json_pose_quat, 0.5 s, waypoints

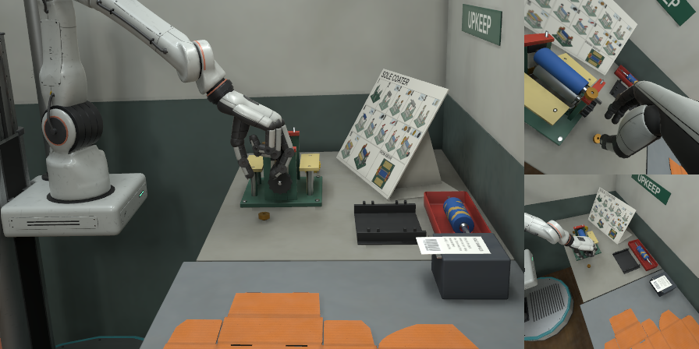R 539 -114 114, 1 -4 -100, 100 5 1, 35, tips 21 38 177, 33 95 178, 9 94 178, -14 57 94, -30 55 84. Base. Camera 669 -1569 532, -9 96 -28, 100 8 -5
{"arm": {"position": [0.539, -0.114, 0.114], "rotation": [0.019, 0.688, 0.726, -0.011], "gripper": 0.035, "thumb": [0.021, 0.038, 0.177], "index": [0.033, 0.095, 0.178], "middle": [0.009, 0.094, 0.178], "ring": [-0.014, 0.057, 0.094], "little": [-0.030, 0.055, 0.084]}, "base": [0.000, 0.000, 0.000]}

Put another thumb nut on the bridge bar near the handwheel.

{"arm": {"position": [0.538, -0.137, 0.045], "rotation": [0.001, 0.438, 0.899, -0.001], "thumb": [0.021, 0.038, 0.176]}}
